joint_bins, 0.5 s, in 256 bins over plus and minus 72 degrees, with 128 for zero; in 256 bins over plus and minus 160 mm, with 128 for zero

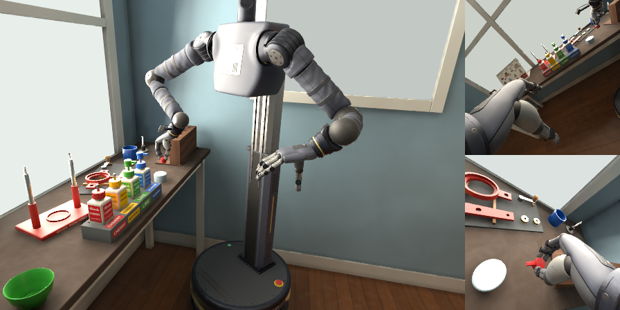R joints 42 53 -109 121 -161 99 -16, 270 -303 864, 0 0 -100, 28 -96 0, 18, tips 15 32 124, 24 64 125, 6 64 125, -10 42 57, -21 40 52. L joints -36 33 46 109 97 -80 -73, 290 431 1015, 18 -19 -96, -65 72 -26, 96, tips 15 12 123, 21 -106 124, 4 -106 125, -13 -107 122, -28 -104 102. Torso joints 874. Base. Camera 904 925 1362, -62 -71 -33, -76 65 4

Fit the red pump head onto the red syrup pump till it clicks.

168 115 115 142 146 134 109 8 128 128 128 128 128 128 128 128 128 128 128 128 128 128 128 128 128 129 129 128 128 128 255 128 128 128 128 128 128 128 128 128 128 128 128 128 128 128 127 128 128 128
